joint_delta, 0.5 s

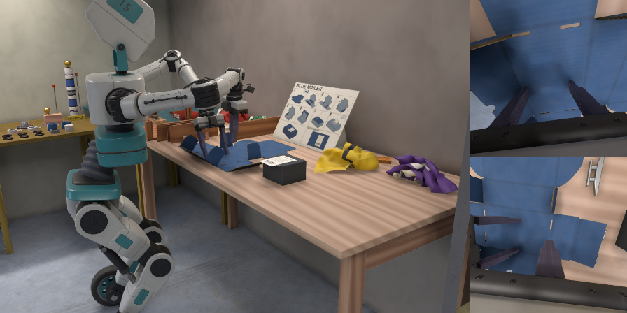R joints 101 39 -91 95 -77 92 -136, 472 -156 106, -2 9 -100, 22 -97 -9, 0. L joints 113 15 -121 104 -73 39 2, 428 -48 18, 9 -37 -92, 97 23 0, 90. Torso joints 240. Base. Camera -41 -1755 536, 30 91 -29, 95 -31 -2

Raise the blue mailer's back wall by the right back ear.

R479294484102484512306501 L488491489496489490503501 T499 B500500500
